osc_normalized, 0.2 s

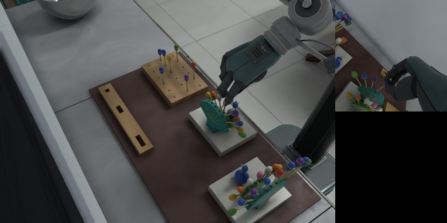R 553 -5 1076, 15 -23 -96, 99 4 15, 0, tips 15 40 123, 26 58 126, 6 52 124, -10 43 56, -22 41 51. Base. Camera 905 301 1585, -32 -52 -79, -85 53 0

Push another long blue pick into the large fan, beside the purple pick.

[0.003, -0.004, -0.005, 0.000, 0.000, 0.000, 1.00, 0.000, 0.000, 0.000, 0.000, 0.000, 0.000, 0.000, 0.000, 0.000, 0.000, 0.000, 0.000, 0.000, 0.000, 0.000, 0.000, 0.000, 0.000]
